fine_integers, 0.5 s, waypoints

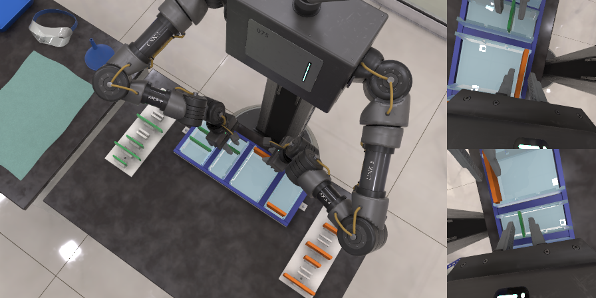R 287 -36 63, 0 43 -90, 100 0 0, 30. L 242 84 62, 0 -44 -90, -100 0 0, 30. Base. Camera 712 204 1454, -27 -18 -95, -57 82 1
28717,-3554,6318,-19729,-19730,-4515,2992,24248,8430,6198,19740,-19680,4565,2960,0,0,0

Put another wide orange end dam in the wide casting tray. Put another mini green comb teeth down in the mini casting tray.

33701,-9529,9084,-19726,-19738,-4491,2992,30331,14763,8826,19741,-19692,4540,2960,3,1,-2
